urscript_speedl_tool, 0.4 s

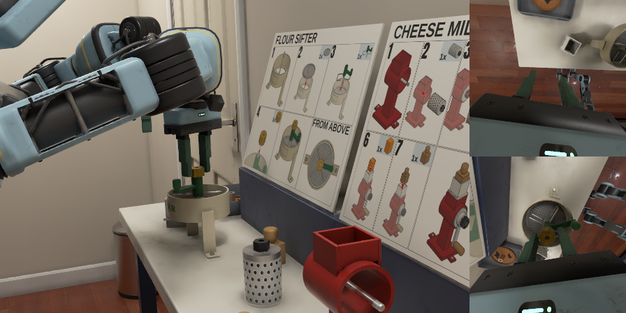R -87 231 1123, 0 100 0, -67 0 -74, 39. L -209 168 1327, -1 100 0, 14 0 -99, 46. Base. Camera 388, -1 19 98, 100 5 0

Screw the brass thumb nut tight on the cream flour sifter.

speedl(in_tool([0.000, -0.001, 0.001, 0.00, 0.00, -0.02]), a=5) # right
rq_move(255) # right
speedl(in_tool([0.000, 0.000, 0.000, 0.00, 0.00, 0.00]), a=5) # left
rq_move(148) # left
set_base([0.000, 0.000, 0.000])
